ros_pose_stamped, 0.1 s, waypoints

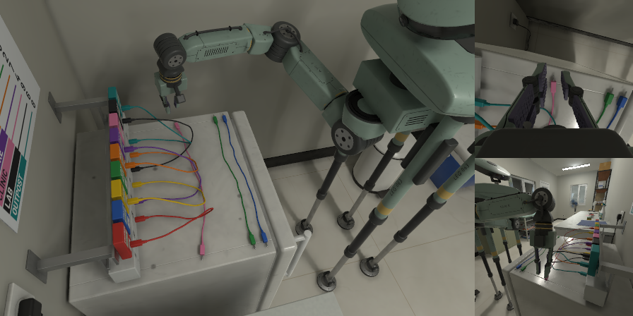R 727 -300 79, 6 -25 -97, -98 -22 0, 22. Base. Camera 761 526 821, -20 -59 -78, -96 26 5
pose: {position: {x: 0.7272, y: -0.3002, z: 0.0789}, orientation: {x: 0.775, y: -0.619, z: 0.101, w: 0.081}}
gripper: {position: 0.0221}
base: {forward: 0.0000, left: 0.0000, turn_left: 0.000}

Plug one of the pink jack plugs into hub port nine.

pose: {position: {x: 0.7273, y: -0.3001, z: 0.0689}, orientation: {x: 0.767, y: -0.629, z: 0.101, w: 0.082}}
base: {forward: -0.0001, left: 0.0004, turn_left: 0.000}
